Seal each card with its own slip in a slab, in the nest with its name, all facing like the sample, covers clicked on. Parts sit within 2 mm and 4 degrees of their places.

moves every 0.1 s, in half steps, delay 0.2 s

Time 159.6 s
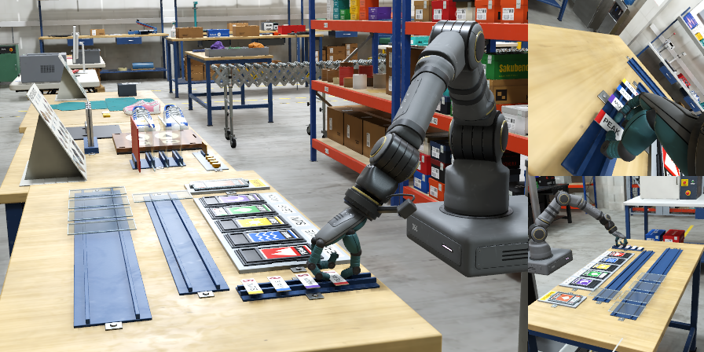C511 R526605554500600500403500477010t514522590i515552592m505536562e587517620

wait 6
R500494503
R497486505
R488472513
R474464525502500499500
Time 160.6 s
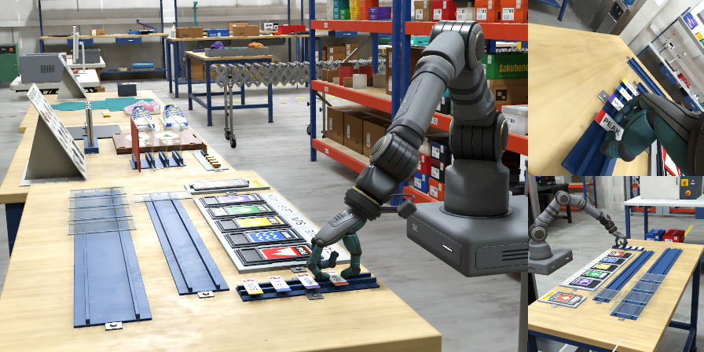C511 R526605554500600500403500477010t514522591i515553592m505536560e587517620

R454464545503500500500
R434470565504502502500
R419480584504502502500
R410488591506500500500
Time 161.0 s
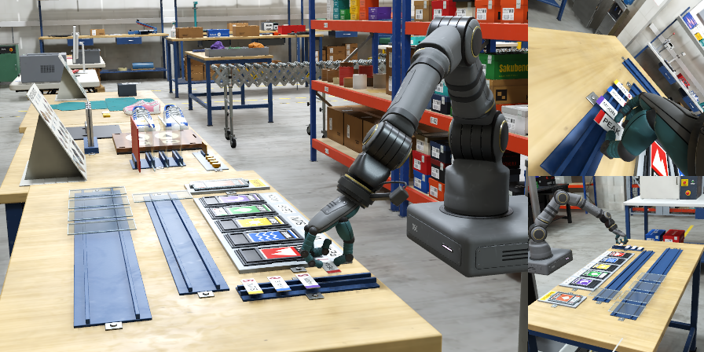C511 R522599558500600500403500477010t514522591i515553592m505536560e586514623

R405496595506500500500
R407502594506500500500
R416508583
R431514570504500502500
